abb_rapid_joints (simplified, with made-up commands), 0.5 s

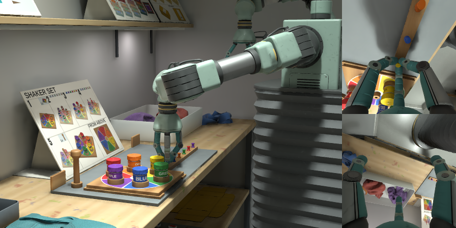R joints -27 133 28 114 -81 84 105, 408 -325 306, 0 0 -100, 0 100 0, 142, tips 0 -82 147, 71 41 147, -71 41 147. L joints 66 58 -81 116 -138 102 -96, 415 291 43, 0 0 -100, -54 -84 1, 3, tips 0 8 146, 9 -5 146, -10 -6 146. Torso joints 396. Base. Camera -368 1642 447, 49 -86 -16, -87 -50 0
T_ROB_R: MoveAbsJ [-26.7,132.7,28.4,114.3,-81.1,84.0,105.1], v10, fine, tool0;
T_ROB_R: g_MoveTo 142.1;
T_ROB_R: Set_thumb [0.0,-81.8,146.7];
T_ROB_R: Set_index [70.7,40.8,146.7];
T_ROB_R: Set_middle [-70.7,40.8,146.7];
T_ROB_L: MoveAbsJ [65.8,58.0,-81.2,116.2,-138.3,102.3,-96.4], v10, fine, tool0;
T_ROB_L: g_MoveTo 3.5;
T_ROB_L: Set_thumb [0.0,7.6,145.6];
T_ROB_L: Set_index [9.3,-4.9,145.8];
T_ROB_L: Set_middle [-9.7,-5.6,145.6];
Set_torso [395.6];
Set_base [0.0,0.0,0.0];

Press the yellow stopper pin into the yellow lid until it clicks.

T_ROB_R: MoveAbsJ [-26.7,132.7,28.4,114.4,-81.1,84.0,105.1], v10, fine, tool0;
T_ROB_L: MoveAbsJ [72.3,68.6,-79.8,118.4,-132.3,105.8,-106.6], v200, fine, tool0;
T_ROB_L: g_MoveTo 0.0;
T_ROB_L: Set_thumb [0.0,-4.9,138.7];
T_ROB_L: Set_index [-7.4,4.4,134.7];
T_ROB_L: Set_middle [6.3,3.3,135.0];
